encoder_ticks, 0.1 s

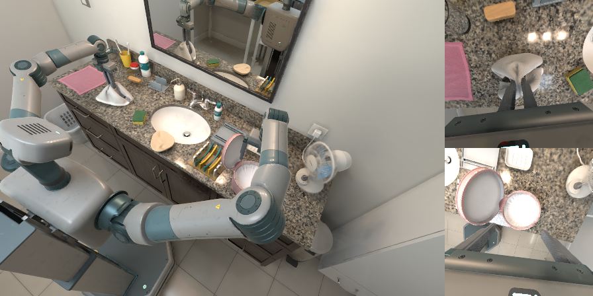R joints -15 129 14 96 127 -83 14, 509 -512 253, 0 0 -100, 0 -100 0, 128. L joints 108 50 -107 67 102 -92 15, 694 492 114, -1 0 -100, 0 -100 0, 16. Torso joints 621. Base. Camera -23 -524 984, 58 19 -80, 44 -89 10
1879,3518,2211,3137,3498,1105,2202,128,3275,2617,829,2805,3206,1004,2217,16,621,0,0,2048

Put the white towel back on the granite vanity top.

1879,3518,2211,3137,3497,1106,2202,128,3233,2627,833,2822,3193,1046,2224,9,621,0,0,2048
